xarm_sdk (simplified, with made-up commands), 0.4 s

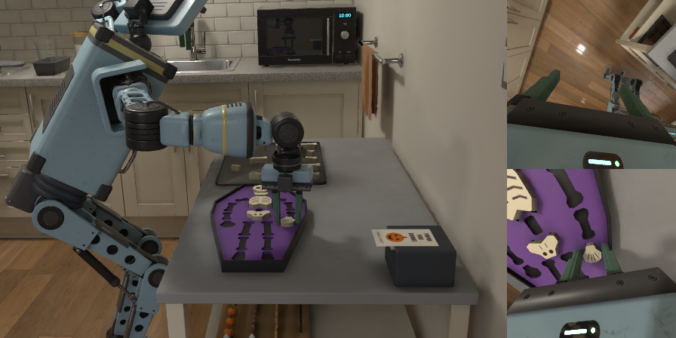R 359 -689 34, 0 1 -100, 87 -50 0, 37. L 377 440 321, 0 0 -100, 0 -100 0, 110. Base. Camera -89 -1840 555, 29 91 -31, 95 -31 -3
right.set_servo_cartesian([359.5, -688.6, 33.8, -179.9, -0.7, 60.2])
right.set_gripper_position(284)
left.set_servo_cartesian([376.5, 440.5, 321.5, -180.0, 0.0, 0.1])
left.set_gripper_position(850)
base.move(0.0, 0.0, 0.0)

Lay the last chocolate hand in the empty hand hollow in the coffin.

right.set_servo_cartesian([368.2, -656.1, 68.3, -180.0, -0.8, 53.9])
left.set_servo_cartesian([376.5, 440.6, 321.4, -180.0, 0.0, 0.1])
base.move(0.0, -0.3, 0.0)
